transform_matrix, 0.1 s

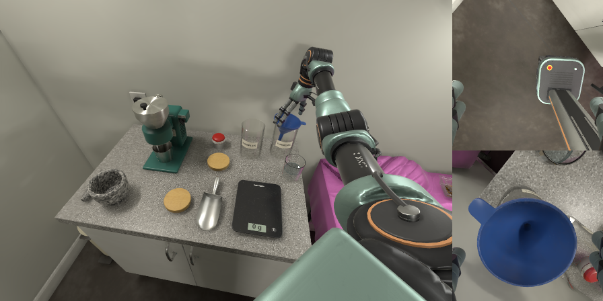R 537 -668 1077, 15 8 -99, -3 100 8, 126, tips 0 -75 146, 12 74 147, -12 73 146. L 314 325 1191, 0 0 -100, 0 -100 0, 126, tips 0 75 145, 12 -74 147, -12 -74 147. Camera 120 -49 1543, 59 -42 -68, -58 -81 0
right matrix: -0.989 -0.031 0.147 0.537 -0.019 0.996 0.081 -0.668 -0.149 0.078 -0.986 1.077; gripper: 0.126; thumb: 0.000 -0.075 0.146; index: 0.012 0.074 0.147; middle: -0.012 0.073 0.146
left matrix: 1.000 -0.001 -0.002 0.314 -0.001 -1.000 0.001 0.325 -0.002 -0.001 -1.000 1.191; gripper: 0.126; thumb: 0.000 0.075 0.145; index: 0.012 -0.074 0.147; middle: -0.012 -0.074 0.147

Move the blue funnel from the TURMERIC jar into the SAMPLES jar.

right matrix: -0.988 -0.039 0.147 0.542 -0.027 0.996 0.080 -0.666 -0.149 0.075 -0.986 1.062; index: 0.012 0.074 0.146; middle: -0.012 0.074 0.146
left matrix: 1.000 -0.001 -0.001 0.315 -0.001 -1.000 0.000 0.325 -0.001 0.000 -1.000 1.191
